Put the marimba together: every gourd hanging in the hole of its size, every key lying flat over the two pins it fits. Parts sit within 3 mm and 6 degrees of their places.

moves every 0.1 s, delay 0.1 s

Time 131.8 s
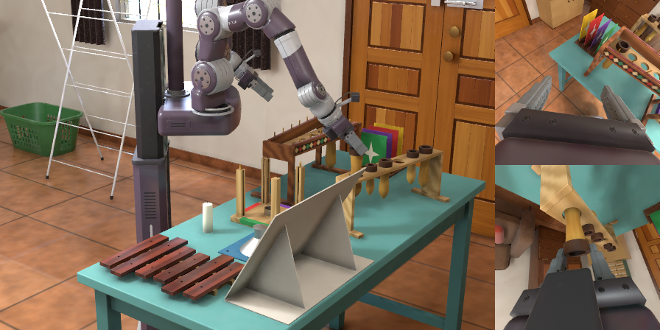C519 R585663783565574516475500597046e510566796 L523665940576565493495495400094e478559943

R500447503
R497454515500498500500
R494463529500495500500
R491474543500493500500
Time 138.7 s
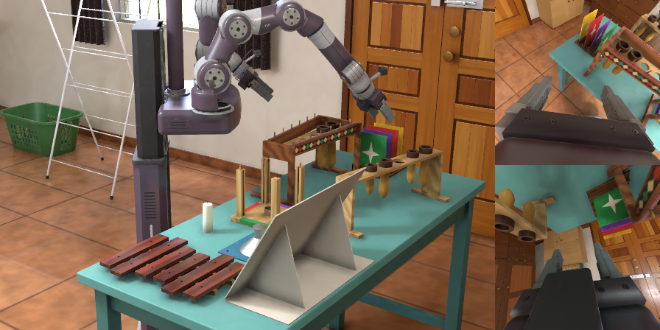C519 R617662859555573541441500581062e533576827 L523665941576565493495495400094e478559942

R545500470500509497500
R544501471500509497500
R543506472501508497500
R539511475501507497500
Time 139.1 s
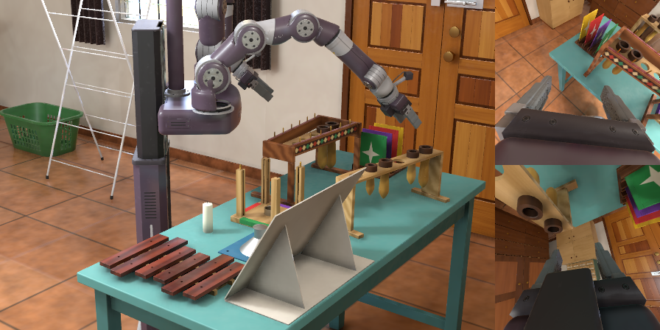C519 R637663847561571534452500588065e544583822 L523665940576565493495495400094e478559942

R526516483500505498500
R512516492500503499500
R504509497
hold
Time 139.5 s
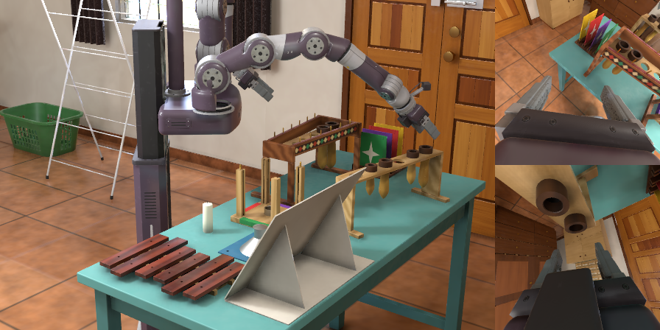C519 R648670839564570530458500591065e550596820 L523665940576565493495495400094e478559942

hold
hold
hold
hold
hold
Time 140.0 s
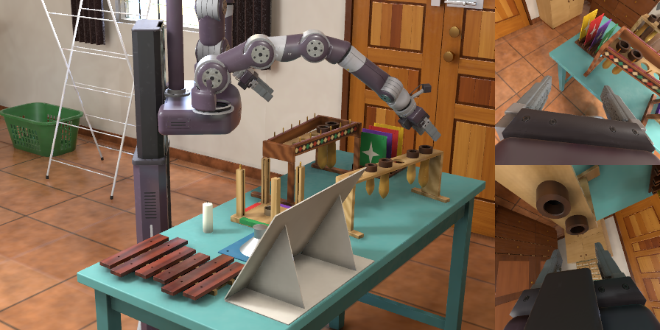C519 R649671839565570530458500591065e550597819 L523665940576565493495495400094e478559942

R498499500
hold
hold
hold
R498505502500501499493
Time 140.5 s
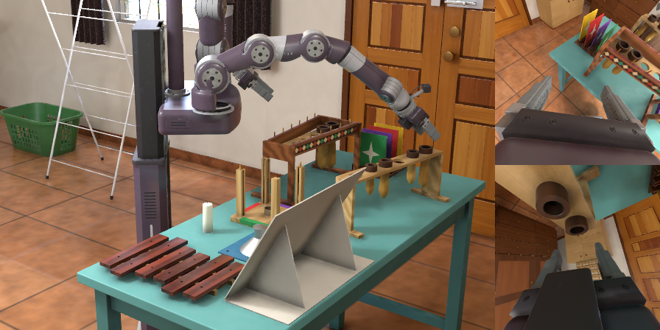C519 R649671839565570530458500591065e550596820 L523665940576565493495495400094e478559942

R497512504500501499490
R498517503
R498519502
R498519501
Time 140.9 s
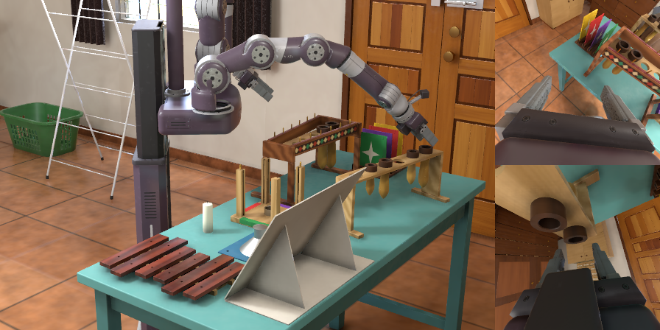C519 R648677840566569529459500591055e551600820 L523665940576565493495495400094e478559942

R499514500
R499508500
hold
hold
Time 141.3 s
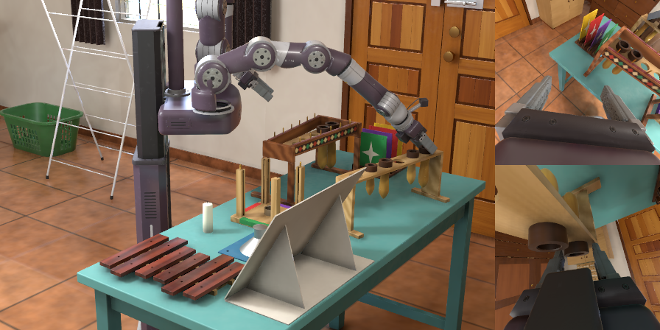C519 R648682841566569529459500591055e551605821 L523665940576565493495495400094e478559942

R498499499500500500479
hold
hold
R499499500
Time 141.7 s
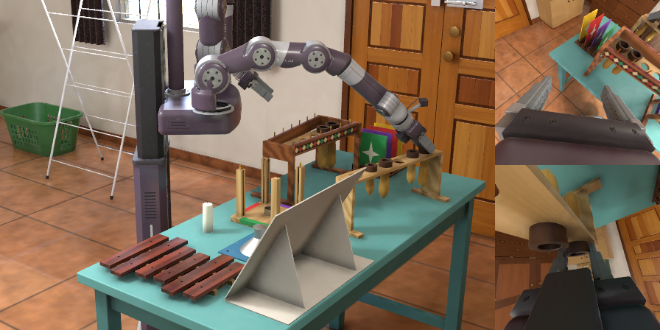C519 R648682841566569529459500591043e551605821 L523665940576565493495495400094e478559942

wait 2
R499489500
R499477500
R499464499
R499455499
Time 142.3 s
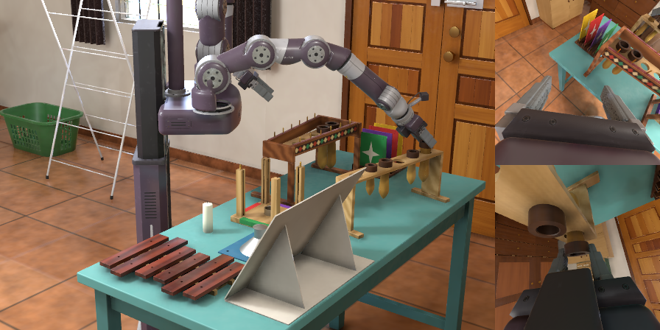C519 R648676841566569529459500591043e551601821 L523665940576565493495495400094e478559942

R499448499
R499446500
R499445500
R496448500
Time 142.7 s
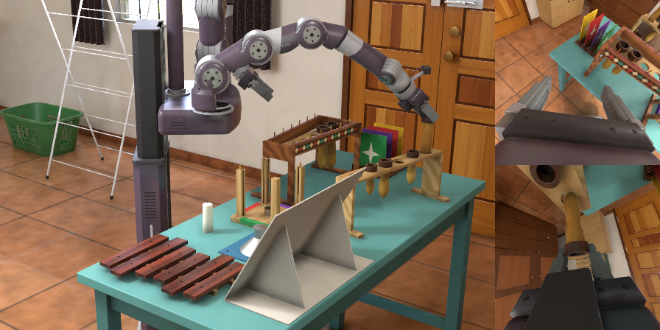C519 R648654841566569529459500591043e548587821 L523665940576565493495495400094e478559942

R484458501500499500500
R470469502500498501500
R456482504499497503500
R446491505498497505500
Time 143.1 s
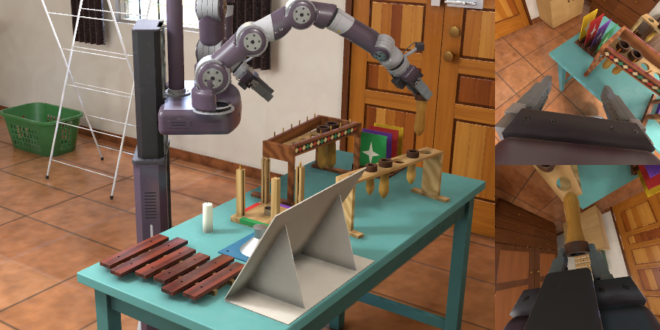C519 R639638841565570530458501591043e540572820 L523665940576565493495495400094e478559942

R443496507498497506500
R443498509498496506500
R444498512498494506500
R444498515498493505500
